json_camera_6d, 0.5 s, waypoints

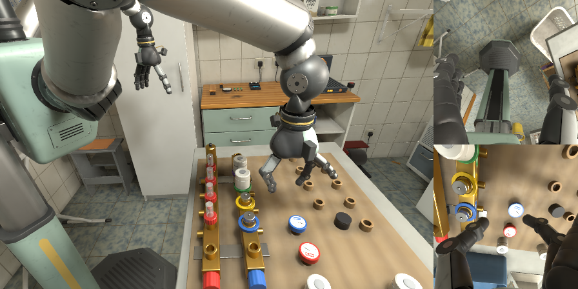R 156 86 494, 4 85 53, 96 -19 22, 50, tips 0 -35 145, 23 102 130, 0 33 146, -23 102 129. L -241 -221 852, 4 85 52, 83 26 -49, 126, tips 0 76 145, 23 -74 147, 0 -74 147, -23 -74 147. Base. Camera 482, -4 -85 -52
{"right": {"position": [0.156, 0.086, 0.494], "rotation": [-0.284, -0.494, 0.821, 0.958, -0.186, 0.219], "gripper": 0.050, "thumb": [0.000, -0.035, 0.145], "index": [0.023, 0.102, 0.130], "middle": [0.000, 0.033, 0.146], "ring": [-0.023, 0.102, 0.129]}, "left": {"position": [-0.241, -0.221, 0.852], "rotation": [0.557, -0.450, 0.698, 0.830, 0.261, -0.494], "gripper": 0.126, "thumb": [0.000, 0.076, 0.145], "index": [0.023, -0.074, 0.147], "middle": [0.000, -0.074, 0.147], "ring": [-0.023, -0.074, 0.147]}, "base": [0.000, 0.000, 0.000]}

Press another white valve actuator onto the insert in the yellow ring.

{"right": {"position": [0.298, 0.180, 0.396], "rotation": [-0.179, -0.505, 0.844, 0.983, -0.135, 0.128], "gripper": 0.051, "thumb": [0.000, -0.035, 0.145], "index": [0.023, 0.103, 0.129], "middle": [0.000, 0.033, 0.146], "ring": [-0.023, 0.103, 0.129]}, "left": {"position": [-0.241, -0.221, 0.853], "rotation": [0.557, -0.450, 0.698, 0.830, 0.261, -0.493], "gripper": 0.126, "thumb": [0.000, 0.076, 0.145], "index": [0.023, -0.074, 0.147], "middle": [0.000, -0.074, 0.147], "ring": [-0.023, -0.074, 0.147]}, "base": [0.000, 0.000, 0.000]}
